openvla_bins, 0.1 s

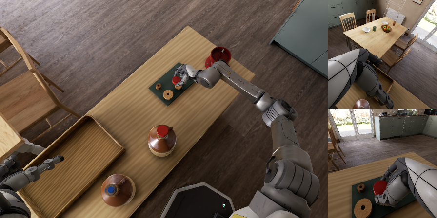R 69 -161 1155, -55 39 74, -12 -91 39, 26, tips 14 21 134, 17 78 135, 7 48 70, -11 45 62. L -298 118 487, 16 -42 89, 96 -16 -25, 104, tips 9 10 133, 25 -112 135, 7 -113 135, -11 -113 131. Camera 1135, 2 -36 -93

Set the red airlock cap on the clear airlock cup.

116 138 117 128 125 121 28 128 128 128 128 128 128 128 129 128 128 129 127 128 128 128 128 128 128 255 128 128 128 128 128 128 128 128 128 128 128 128
